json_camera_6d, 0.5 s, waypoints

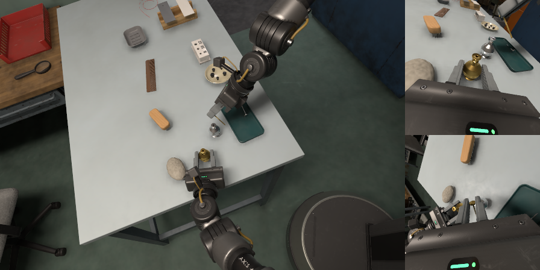R 32 -72 747, -52 49 70, 37 -61 70, 14. L 6 65 781, -1 -68 74, 99 -12 -9, 38. Camera 1596, -13 -45 -88
{"right": {"position": [0.032, -0.072, 0.747], "rotation": [-0.769, -0.626, -0.130, 0.374, -0.606, 0.702], "gripper": 0.014}, "left": {"position": [0.006, 0.065, 0.781], "rotation": [-0.148, -0.727, -0.671, 0.989, -0.119, -0.089], "gripper": 0.038}}

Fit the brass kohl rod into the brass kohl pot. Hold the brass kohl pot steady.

{"right": {"position": [0.008, -0.021, 0.703], "rotation": [-0.497, -0.559, -0.664, -0.039, -0.750, 0.660], "gripper": 0.010}, "left": {"position": [0.006, 0.065, 0.781], "rotation": [-0.148, -0.726, -0.672, 0.989, -0.120, -0.088], "gripper": 0.033}}
